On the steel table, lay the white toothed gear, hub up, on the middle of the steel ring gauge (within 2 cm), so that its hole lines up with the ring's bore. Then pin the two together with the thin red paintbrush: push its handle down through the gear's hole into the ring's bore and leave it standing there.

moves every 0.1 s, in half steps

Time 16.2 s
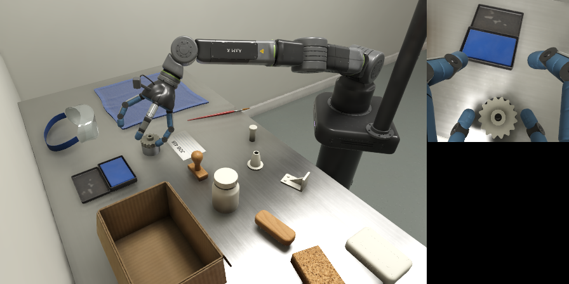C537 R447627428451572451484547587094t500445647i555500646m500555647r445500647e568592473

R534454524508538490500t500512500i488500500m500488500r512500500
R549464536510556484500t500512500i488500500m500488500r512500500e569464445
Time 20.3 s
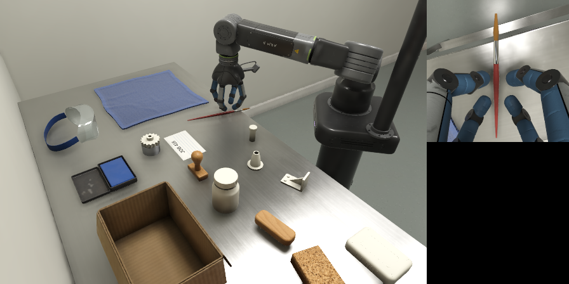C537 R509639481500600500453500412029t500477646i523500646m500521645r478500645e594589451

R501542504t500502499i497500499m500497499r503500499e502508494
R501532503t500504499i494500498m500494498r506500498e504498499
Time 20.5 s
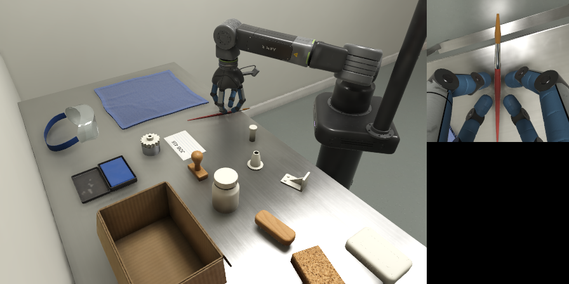C537 R509643482500600500453500412027t500478646i522500646m500521646r479500645e594590451

Rt500500501i500500501m500502501r498500501e504492501
Rt500500501i499500500m500500501r500500501
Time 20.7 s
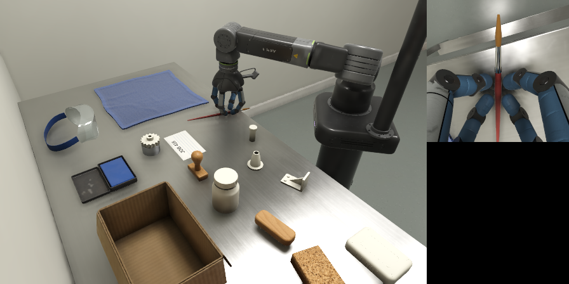C537 R509644482500600500453500412021t500480645i519500645m500517644r482500644e595589451

R500502500500502500500t500497502i504500502m500505503r495500503
Rt500501501i499500501m500500501r500500501
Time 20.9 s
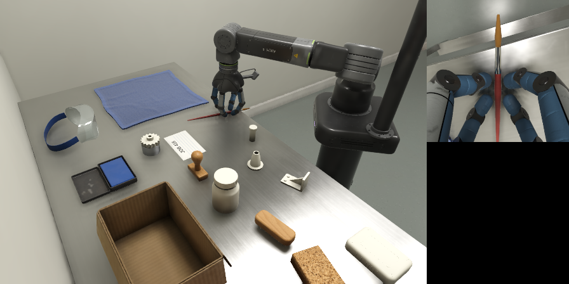C537 R509645482500600500453500412026t500478646i520500646m500520646r480500646e595589451

Rt500504501i497500501m500496501r503500501
Rt500505500r504500500
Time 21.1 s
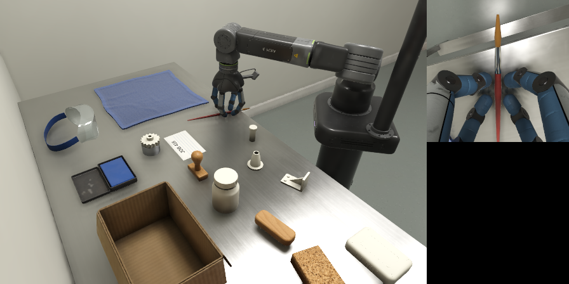C537 R509644482500600500453500412025t500480647i520500647m500520647r480500647e595589451

Rt500506500i495500500m500495500r505500500
Rt500506500i495500500m500494500r505500500
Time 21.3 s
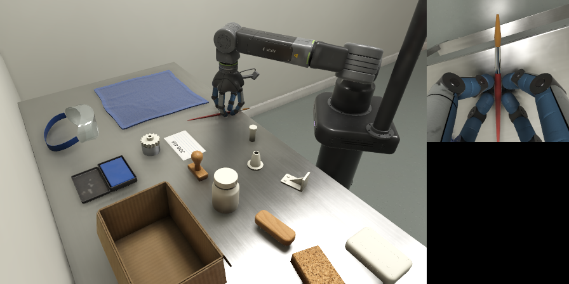C537 R509644482500600500453500412018t500483647i518500647m500517647r482500647e595589451

Rt500505500i495500500m500494500r505500500
Rt500506500i495500500m500494500r505500500
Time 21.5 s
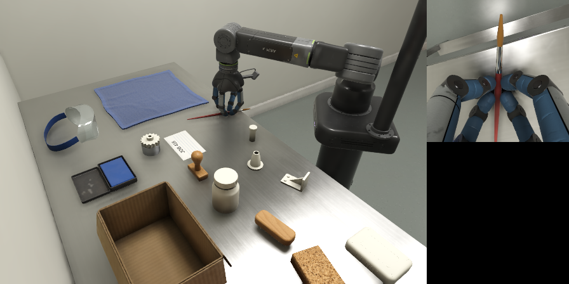C537 R509644482500600500453500412013t500486647i515500647m500514647r485500647e595589451

Rt500502499i498500499m500497499r502500499
Rt500505497i493500496m500493496r507500496
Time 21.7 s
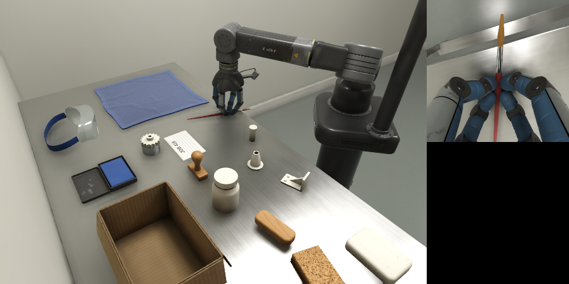C537 R509644482500600500453500412011t500487648i515500648m500514648r485500647e595589451

Rt500506496i491500495m500491494r508500495
Ri492499496r507501496
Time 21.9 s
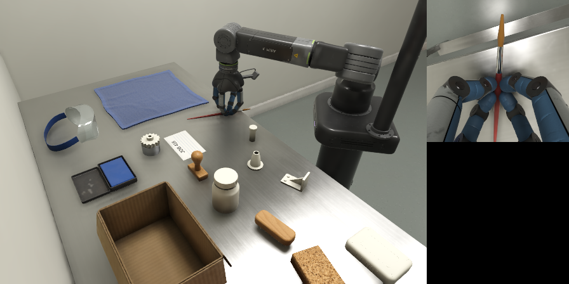C537 R509644482500600500453500412009t500488647i513501646m501512646r487499646e595589451

Ri494498497m499493496
Rr504502498
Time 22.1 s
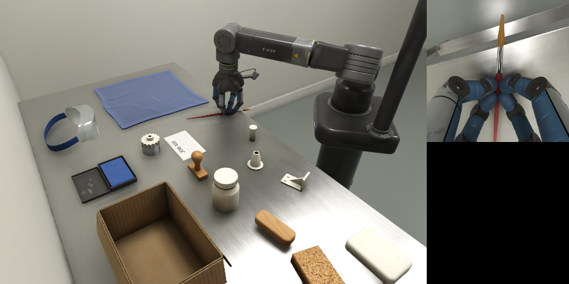C537 R509644482500600500453500412007t500488646i512501646m501511645r488499645e595589451

hold
hold
R500496500
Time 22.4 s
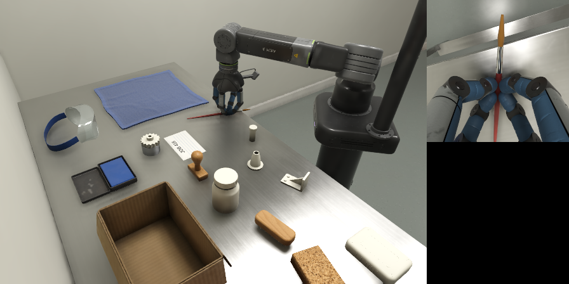C537 R509644482500600500453500412007t500488646i512501646m501511645r488499645e595589451

R500490500
R500472500i495497497m497495497
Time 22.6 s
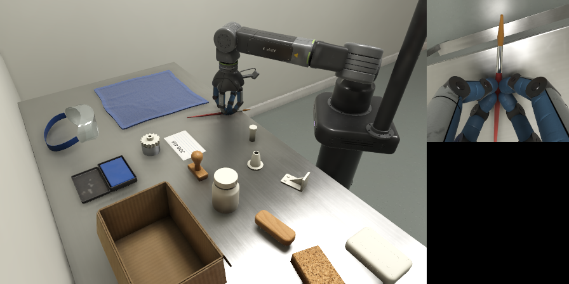C537 R509644482500600500453500412006t500489646i512501645m501511645r488499645e595589451

R498454499500496500500
R498436499500486500500
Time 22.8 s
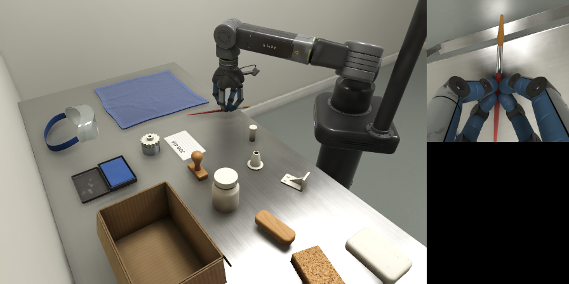C537 R509640482500600500453500412006t500489646i512501645m501511645r488499645e595588451

R496430499500472500500t500505497i494496497m497494497r505503498
R495436496500452500500t500506497i493496497m497492497r507503497
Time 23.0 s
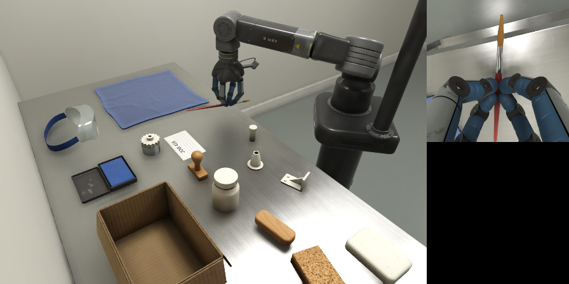C537 R509634482500600500460500408006t500489646i512501645m501511645r488499645e595585453

R494446494503436499500t500507496i491496496m497491496r508503496
R491456490503424499500t500507496i490496495m497490495r509503496
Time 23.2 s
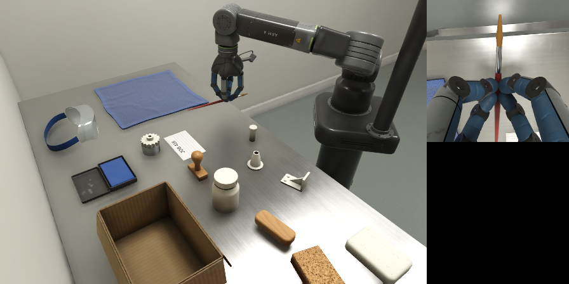C537 R508630481500600501478501403006t500489646i512500646m501511646r488499645e595583454

R491462490503420497500
R488472492503418497500
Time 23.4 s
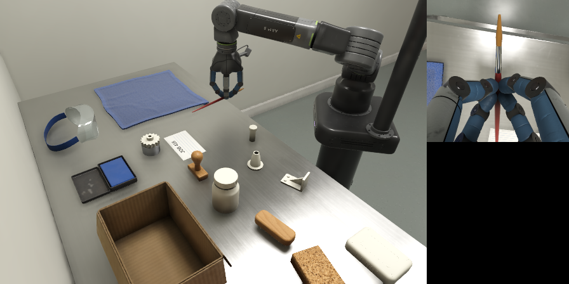C537 R507627481501600502500502400005t500490645i511500646m501511646r489499646e594581456

R488482492503416497500
R489492490505416498500
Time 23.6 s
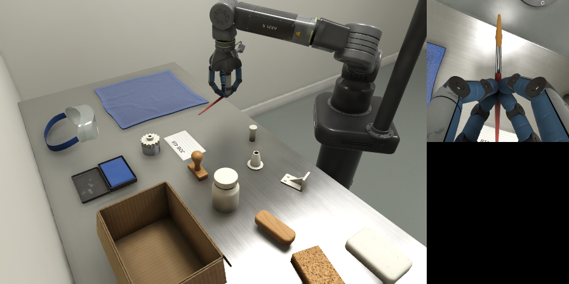C537 R506626480501600503523502403005t500490645i511500646m501511646r489499646e594579457

R487496489505416498500
R487498487507416498500
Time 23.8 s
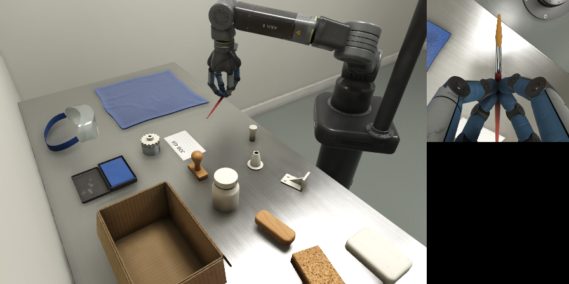C537 R505625479501600505544504411005t500490645i511500646m501511646r489499646e593578458

R486498487507416498500
R486496487508416501500i490496495m496490495r509504495
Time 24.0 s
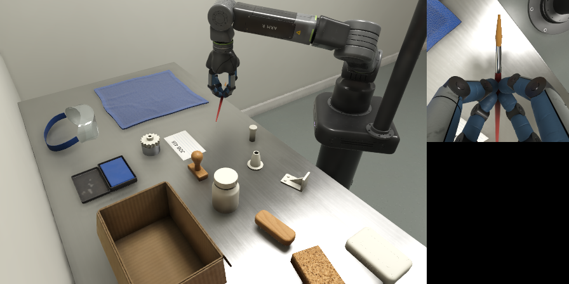C537 R504625478500600507564505423005t500490645i511500646m501511646r489499646e593577458

R484494486510418501500
R486490487512418502500e513484505
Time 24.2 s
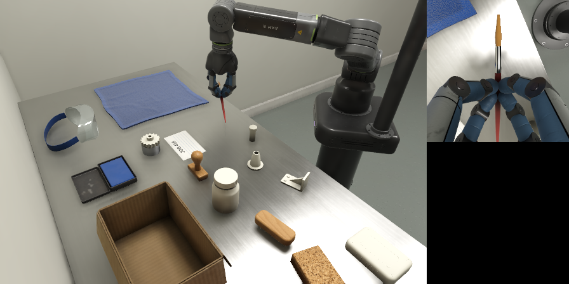C537 R503625477498600509580507440005t500490645i511500646m501511646r489499646e594577459

R484490484511418504500
R484488484511418506500
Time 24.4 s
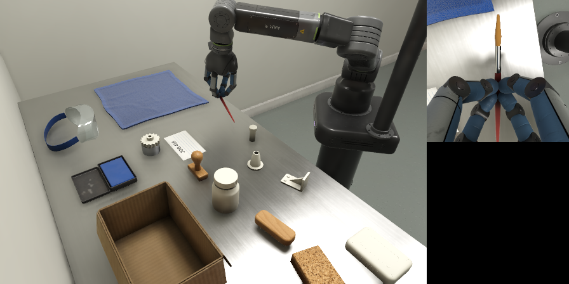C537 R502624476495599512591510460005t500490645i511500646m501511646r489499646e595575459

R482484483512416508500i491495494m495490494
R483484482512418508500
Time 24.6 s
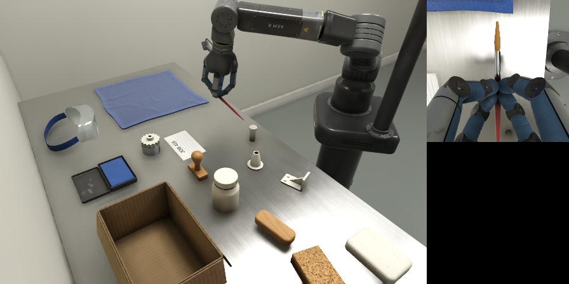C537 R500623475490599513598512482004t500491645i511500645m501510645r489499645e596574459

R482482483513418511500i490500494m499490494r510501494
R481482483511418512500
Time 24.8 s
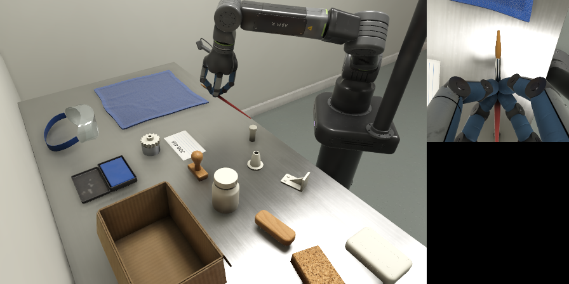C537 R499621473484598514599515504003t500491645i511501645m502510645r490498645e598572459

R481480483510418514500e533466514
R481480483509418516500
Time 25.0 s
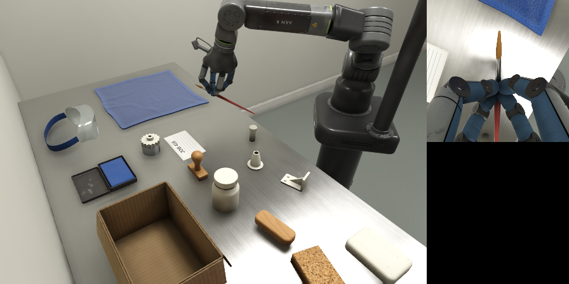C537 R497620472478597512595519527003t500491645i511501645m502510645r490498645e601570460

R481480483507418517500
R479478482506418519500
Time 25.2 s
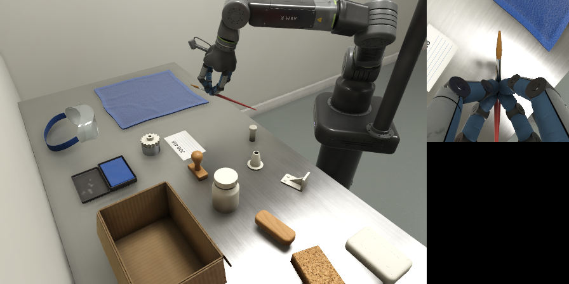C537 R495618471471595508585522548003t500491645i511501645m502510645r490498645e604567461

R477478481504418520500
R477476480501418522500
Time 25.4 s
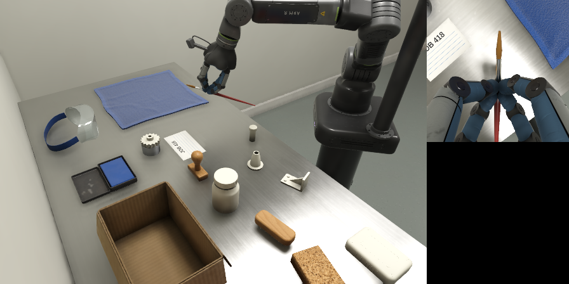C537 R493616469465594502571525566003t500491645i511501645m502510645r490498645e606564464

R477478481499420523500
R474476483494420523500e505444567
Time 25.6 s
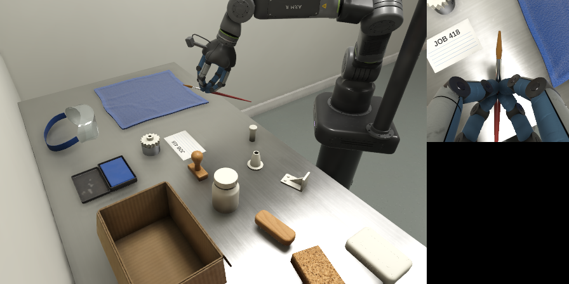C537 R491614467460591493553530580003t500491645i511501645m502510645r490498645e607560467

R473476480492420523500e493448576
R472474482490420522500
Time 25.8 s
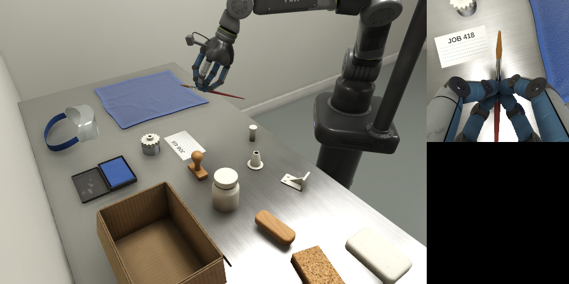C537 R488612465457588482532534588003t500491645i511501645m502510645r490498645e607555473

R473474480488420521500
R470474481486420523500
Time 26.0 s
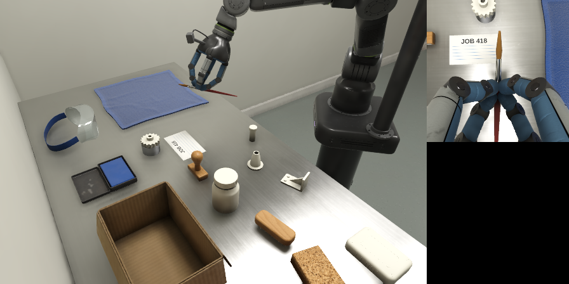C537 R486610463457585470511538592003t500491645i511501645m502510645r490498645e605552479

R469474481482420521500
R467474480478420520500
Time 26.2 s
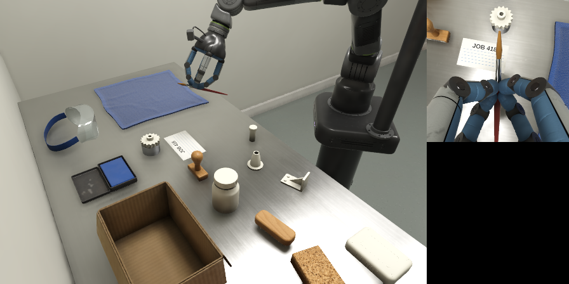C537 R484608461461581457488542590003t500491645i511501645m502510645r490498645e601551483

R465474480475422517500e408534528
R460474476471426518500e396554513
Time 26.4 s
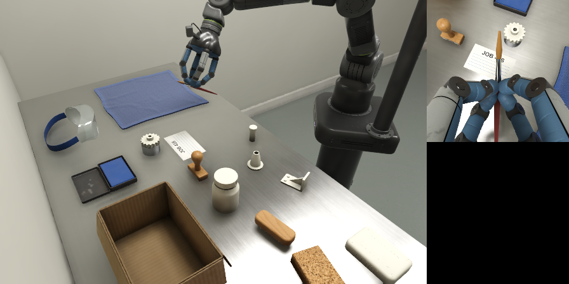C537 R481606459468576444468547582003t500491645i511501645m502510645r490498645e595553487

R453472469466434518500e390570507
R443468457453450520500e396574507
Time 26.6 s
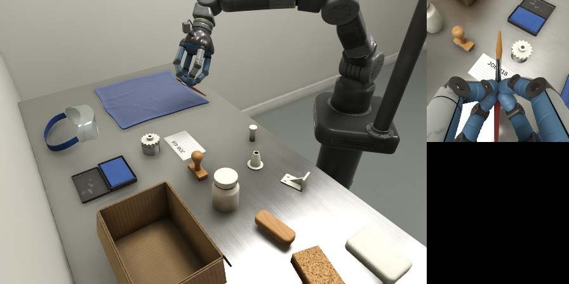C537 R478603457475569432451552571003t500491645i511501645m502510645r490498645e586558487

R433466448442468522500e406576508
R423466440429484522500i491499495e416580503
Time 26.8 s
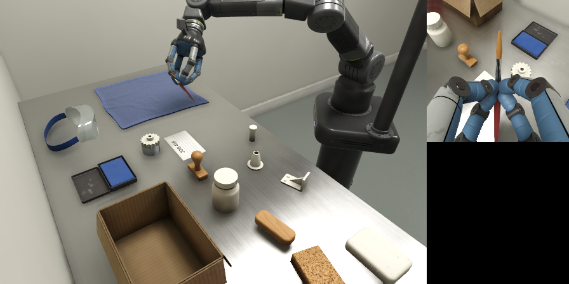C537 R472600452478556420442559557003t500491645i511501645m502510645r490498645e578564488

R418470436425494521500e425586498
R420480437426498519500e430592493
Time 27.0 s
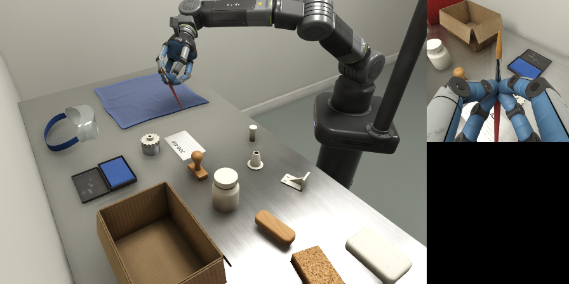C537 R466597447477538410438565543003t500491645i511501645m502510645r490498645e572571488

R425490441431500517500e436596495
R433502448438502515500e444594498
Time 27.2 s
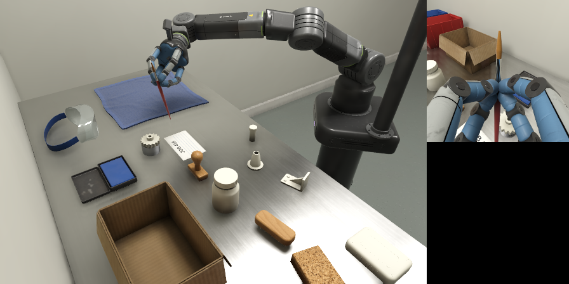C537 R460596442476519405434569530003t500491645i511501645m502510645r490498645e566578488

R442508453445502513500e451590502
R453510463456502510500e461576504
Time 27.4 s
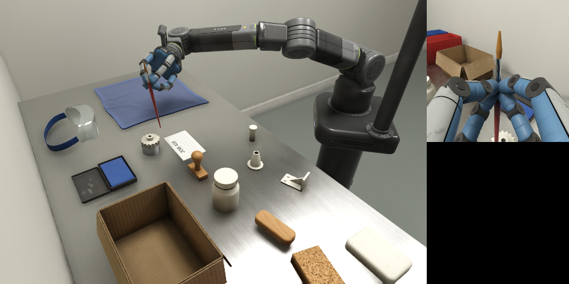C537 R455596438476504403432570520003t500491645i511501645m502510645r490498645e562586488

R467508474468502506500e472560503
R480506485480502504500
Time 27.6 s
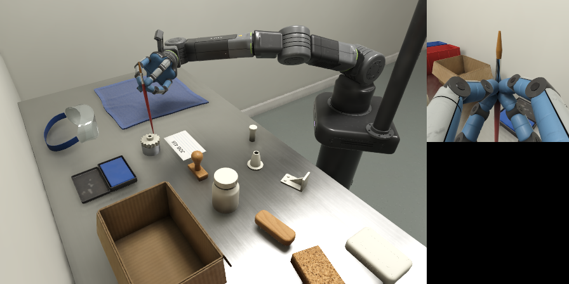C537 R453596436475495403430570514003t500491645i511501645m502510645r490498645e559591488

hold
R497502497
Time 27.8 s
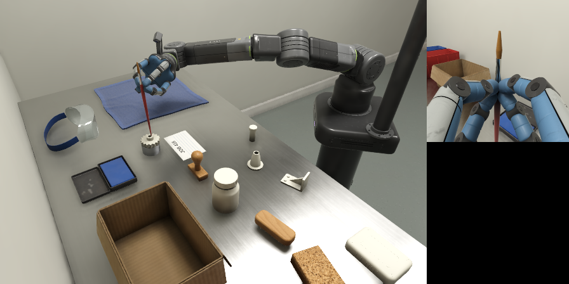C537 R452596436475492403430570513003t500491645i511501645m502510645r490498645e558593488

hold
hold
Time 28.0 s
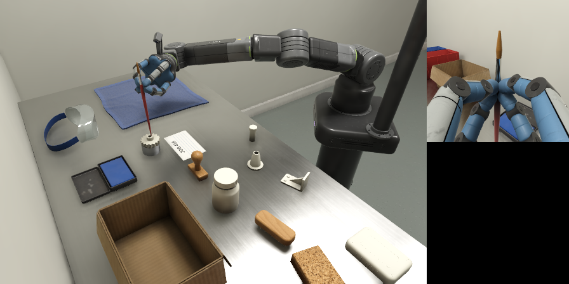C537 R452596436475492403430570512003t500491645i511501645m502509645r490498645e558593488

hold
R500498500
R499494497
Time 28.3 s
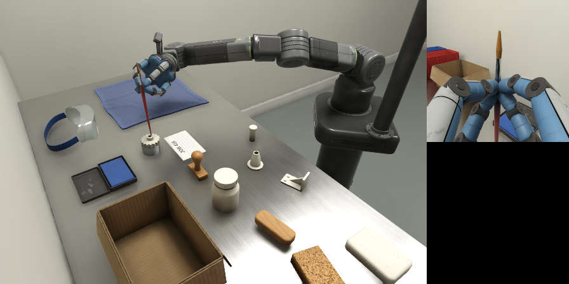C537 R452596436475492404430570513003t500491645i511501645m502510645r490498645e558593488

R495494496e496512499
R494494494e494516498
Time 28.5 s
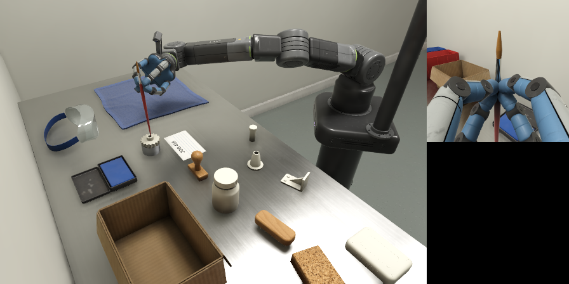C537 R451596435475492404430570513003t500491645i511501645m502510645r490498645e558594488

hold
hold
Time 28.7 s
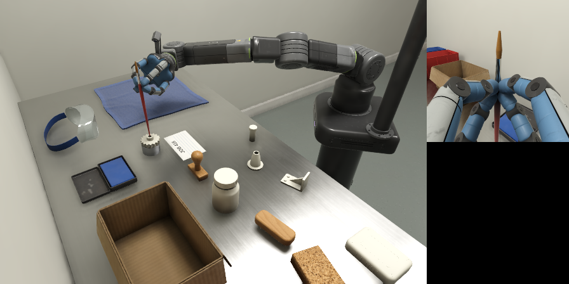C537 R451595435475492403430570513003t500491645i511501645m502510645r490498645e558595488

hold
hold
R500506500
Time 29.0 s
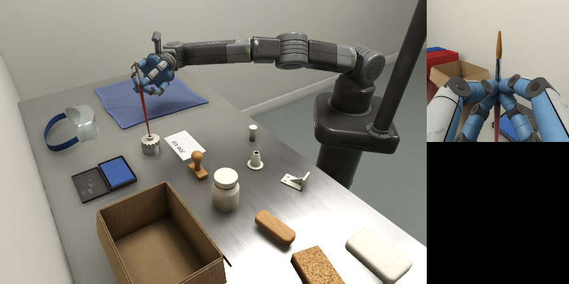C537 R451595435475492403430570513003t500491645i511501645m502510645r490498645e558595488

R500512500
R500520500
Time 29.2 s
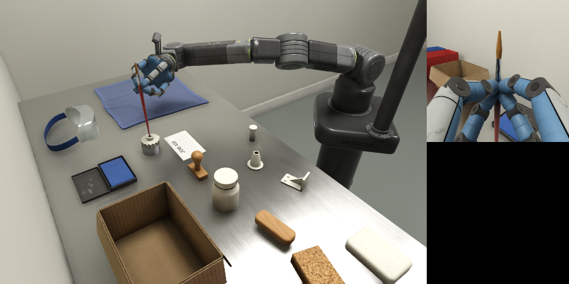C537 R451597435475492404430570513003t500491645i511501645m502510645r490498645e558596488

R500528500
R500538500
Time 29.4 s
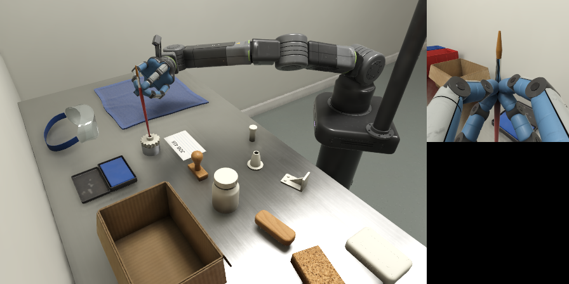C537 R451599435475492404430570513003t500491645i511501645m502510645r490498645e558596488

R502548501
R502552501
